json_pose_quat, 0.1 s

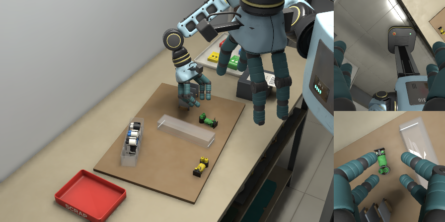R 269 -441 119, -27 44 -86, 93 35 -12, 31, tips 19 -23 131, 19 23 131, -19 23 131, -19 -24 131. L 462 197 634, 0 0 -100, 0 -100 0, 112, tips 19 66 131, 19 -66 131, -19 -66 131, -19 66 131. Base. Camera 766 705 1040, -25 -75 -61, -95 32 0
{"right": {"position": [0.269, -0.441, 0.119], "rotation": [0.248, -0.559, -0.784, -0.103], "gripper": 0.031, "thumb": [0.019, -0.023, 0.131], "index": [0.019, 0.023, 0.131], "middle": [-0.019, 0.023, 0.131], "ring": [-0.019, -0.024, 0.131]}, "left": {"position": [0.462, 0.197, 0.634], "rotation": [0.000, -1.000, 0.000, 0.000], "gripper": 0.112, "thumb": [0.019, 0.066, 0.131], "index": [0.019, -0.066, 0.131], "middle": [-0.019, -0.066, 0.131], "ring": [-0.019, 0.066, 0.131]}, "base": [0.000, 0.000, 0.000]}

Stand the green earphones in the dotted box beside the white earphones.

{"right": {"position": [0.243, -0.445, 0.096], "rotation": [0.266, -0.448, -0.843, -0.137], "thumb": [0.019, -0.024, 0.131]}}
